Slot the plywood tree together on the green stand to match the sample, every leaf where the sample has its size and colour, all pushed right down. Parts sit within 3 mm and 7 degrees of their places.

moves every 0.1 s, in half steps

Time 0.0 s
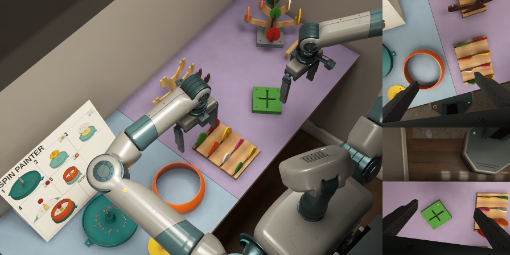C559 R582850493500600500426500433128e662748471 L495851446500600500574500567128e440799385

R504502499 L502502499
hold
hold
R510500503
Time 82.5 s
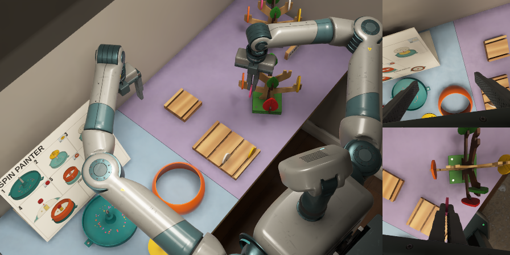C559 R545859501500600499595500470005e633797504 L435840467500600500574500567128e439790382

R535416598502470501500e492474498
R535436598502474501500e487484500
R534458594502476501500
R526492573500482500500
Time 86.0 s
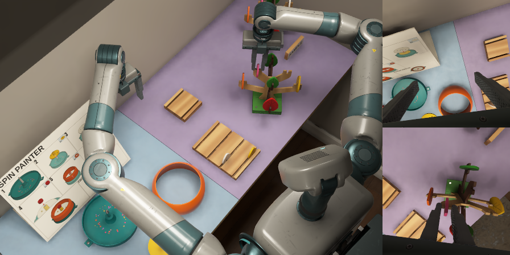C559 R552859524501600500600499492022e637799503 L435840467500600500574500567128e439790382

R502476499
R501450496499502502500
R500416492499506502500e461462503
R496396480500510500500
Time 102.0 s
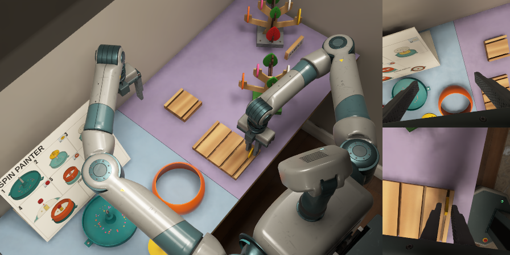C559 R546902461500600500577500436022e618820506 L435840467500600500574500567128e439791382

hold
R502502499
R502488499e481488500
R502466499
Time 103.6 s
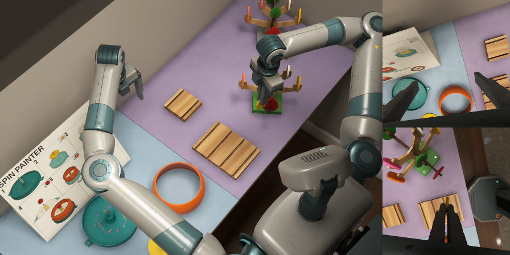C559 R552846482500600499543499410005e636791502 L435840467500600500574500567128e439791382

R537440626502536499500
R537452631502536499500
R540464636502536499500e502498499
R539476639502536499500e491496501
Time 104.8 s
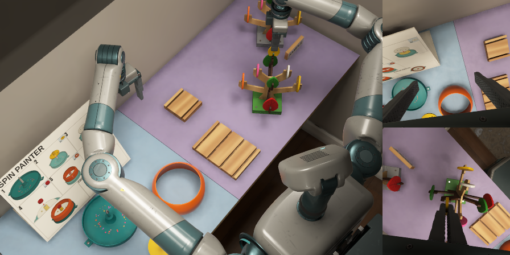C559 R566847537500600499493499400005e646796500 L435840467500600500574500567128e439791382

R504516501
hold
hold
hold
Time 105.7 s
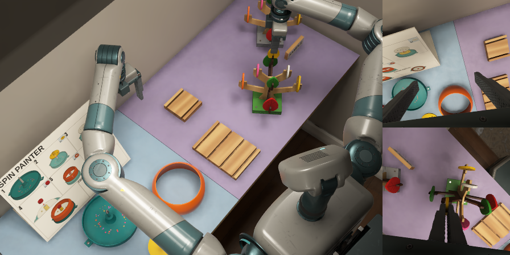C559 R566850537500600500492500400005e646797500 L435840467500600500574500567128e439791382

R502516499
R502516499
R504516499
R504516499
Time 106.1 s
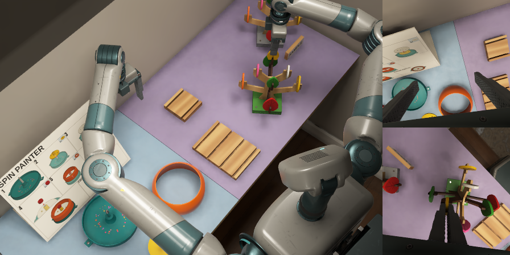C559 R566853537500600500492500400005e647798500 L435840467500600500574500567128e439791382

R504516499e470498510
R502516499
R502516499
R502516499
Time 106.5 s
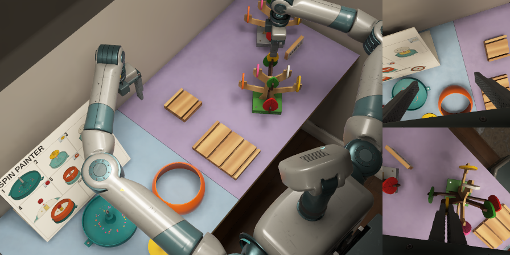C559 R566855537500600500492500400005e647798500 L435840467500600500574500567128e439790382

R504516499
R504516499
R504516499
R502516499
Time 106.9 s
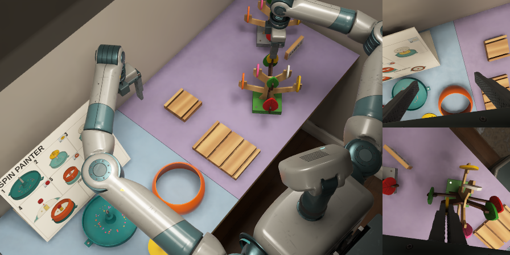C559 R566857537500600500492500400005e647799500 L435840467500600500574500567128e439790382

R502512499
hold
R502502499 L505500497
hold
R504502499 L505502497
hold
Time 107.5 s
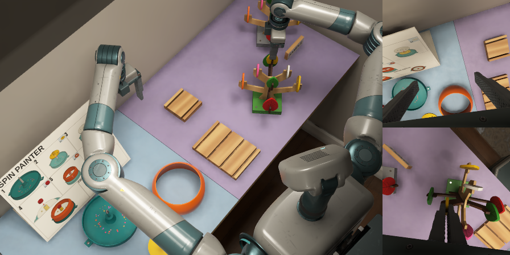C559 R566858537500600500492500400005e647799500 L435840467500600500574500567128e439790382

hold
hold
R502502499500500500517
hold
hold
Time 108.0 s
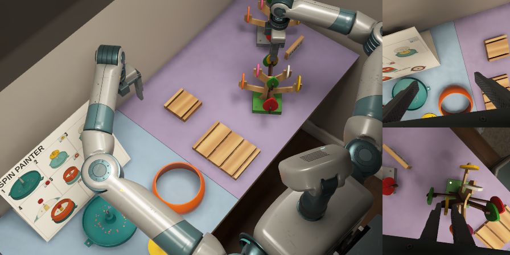C559 R566858537500600500492500400022e647799500 L435840467500600500574500567128e439790382

hold
R504500499
R504486499
R504466499
R502434499
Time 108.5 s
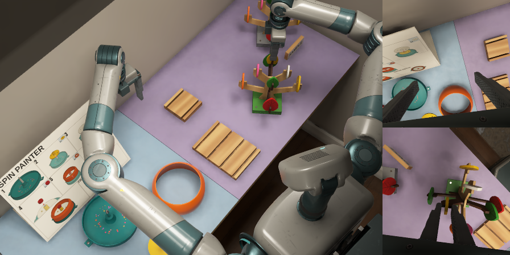C559 R566856537500600500492500400022e647799500 L435840467500600500574500567128e439790382

R502406499
R502390499
R502390499
R504410499e450458508
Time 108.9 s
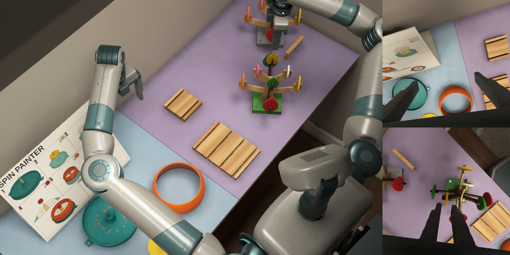C559 R566840537500600500492500400022e645793500 L435840467500600500574500567128e439790382

R504432499
R504460499
hold
hold
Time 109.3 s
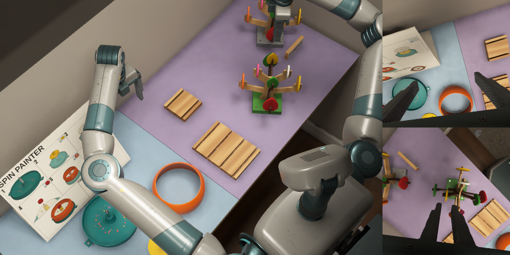C559 R566831537500600500492500400022e643789500 L435840467500600500574500567128e439790382

hold
hold
hold
hold
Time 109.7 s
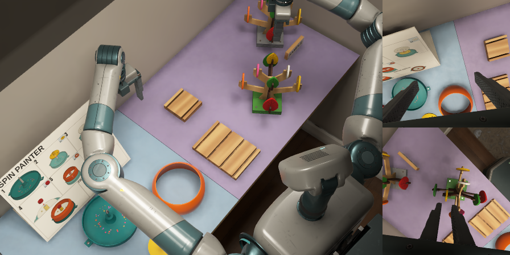C559 R566831537500600500492500400022e643789500 L435840467500600500574500567128e439790382

hold
hold
hold
hold
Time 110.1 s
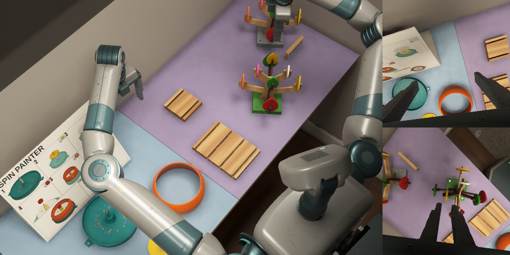C559 R566831537500600500492500400022e643789500 L435840467500600500574500567128e439790382

done
